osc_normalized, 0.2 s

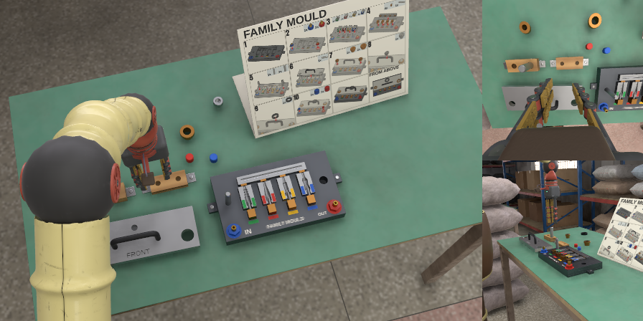R 448 -292 151, -1 -1 -100, -33 -94 1, 42. Base. Camera -99 -149 1433, 33 -23 -91, -56 -83 1

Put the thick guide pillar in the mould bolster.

[0.217, 0.270, 0.000, 0.000, 0.000, 0.000, 0.37, 0.000, 0.000, 0.000]
